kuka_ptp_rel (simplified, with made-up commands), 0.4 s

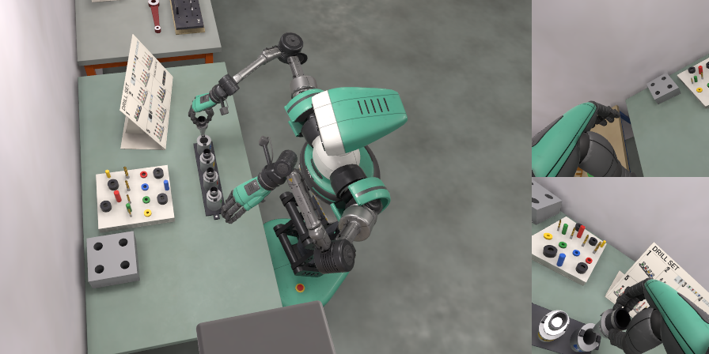R joints 77 107 -65 133 -108 70 -129, 382 -406 236, 0 0 -100, 94 -34 0, 24, tips 14 27 124, 23 66 125, 5 66 125, -10 43 56, -22 42 51. L joints 119 37 -57 92 81 -115 50, 438 152 539, 0 0 -100, -100 0 0, 96, tips 15 12 123, 21 -106 124, 4 -106 125, -13 -107 122, -28 -104 102. Torso joints 314. Base. Camera 740 777 1834, -26 -46 -85, -92 39 8

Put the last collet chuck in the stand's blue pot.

R: GRIP(8.8)
SET_base({forward -0.4, left -1.0, turn_left -0.54})
